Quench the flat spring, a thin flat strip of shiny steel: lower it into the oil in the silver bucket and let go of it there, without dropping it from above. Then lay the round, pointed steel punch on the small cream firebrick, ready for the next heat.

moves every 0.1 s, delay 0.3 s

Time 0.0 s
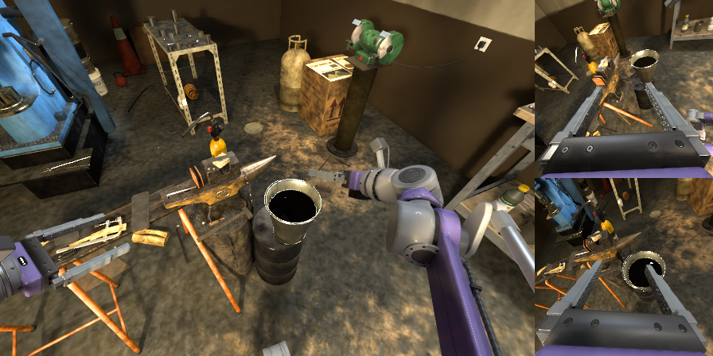C547 R542617361455556569588538527080e530560225 L426609314551546573574520435080e477557210

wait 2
R500501500e500497501 L500501500e499497501
Re501493502 Le498493501
Re501489503 Le497489502
R500501500e502486504 Le497487503
Re502484505 L500501500e496484503
Re502481507 Le495482504
R500501500e503479509 L500501500e494480505
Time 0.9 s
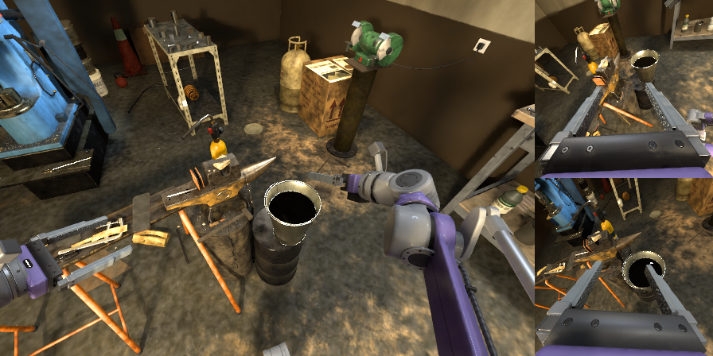C547 R542621362455556570588538527080e530561226 L426613314551545573574520436080e476558210

Re503477510 Le493479506
Re503476512 Le492478507
Re503475514 Le491477509
Re503475515 Le490477509
Re503476516 Le489478510
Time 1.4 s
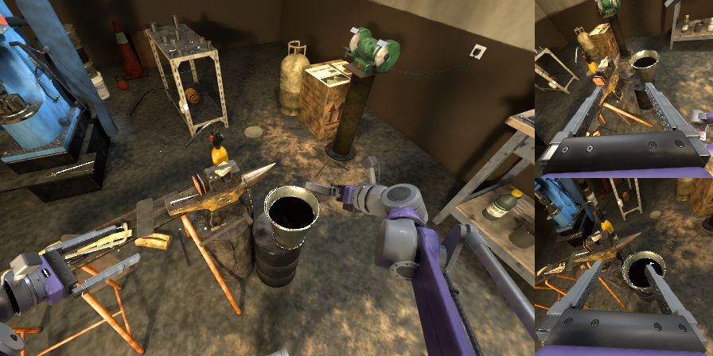C547 R542631362454555570588538527080e531561230 L426623314551545573574520436080e473558213

Re503479516 Le490480510
R500500500e502482514 Le491483509
Re502485512 L500499499e492486508
R500499500e501489510 Le494490506
Re501493506 L500499500
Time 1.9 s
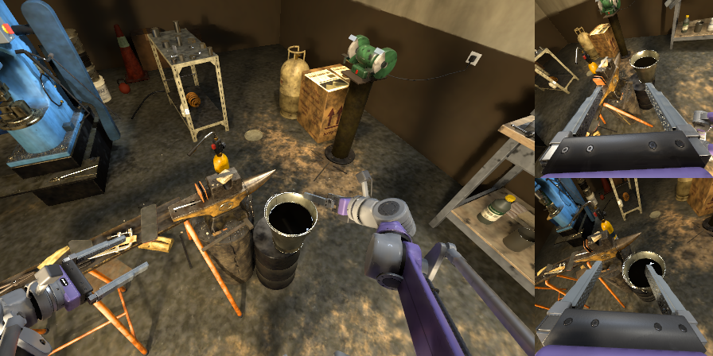C547 R542643362455555570588538527080e532559238 L426635314551545573574520436080e467558218

L500500500
hold
hold
hold
hold
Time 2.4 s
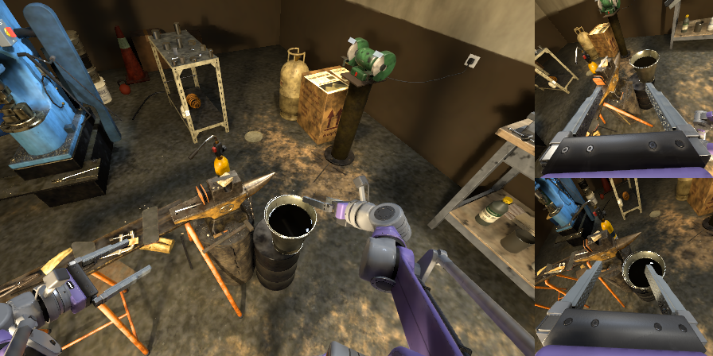C547 R542647362455556569588538527080e533558243 L426639314551546573574520436080e464557221

R494502507501497500500
R488504513502493499495
R481507520503489499500
R475510525504486499492
R472511528505484499500
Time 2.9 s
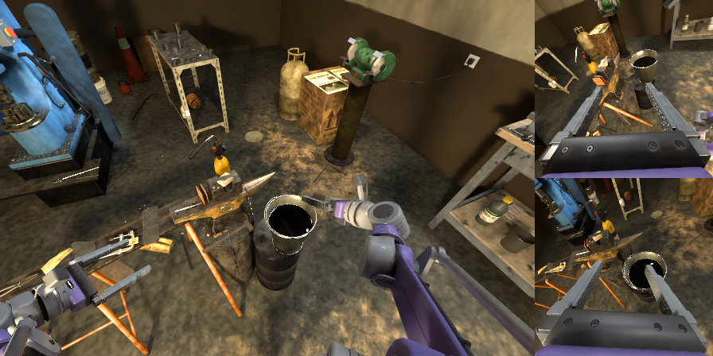C547 R540647364453555569588538530080e534558245 L426639315551546573574520436080e465557222

R471511529505483498496
R471511529505482498500
R471512528505482498497
R472512527505482499500
R473511527506482499497
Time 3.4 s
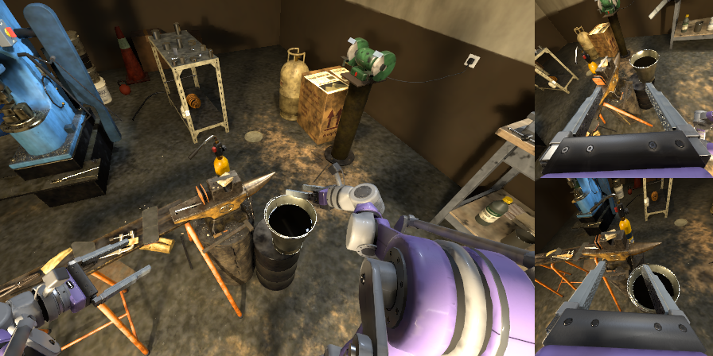C547 R528652377438552559578533553068e542558267 L426639315551546573574520436080e464557221

R473511527506482498500
R473511527505483498497
R473511526505483499500
R473512526505482499496
R474512527505482498500
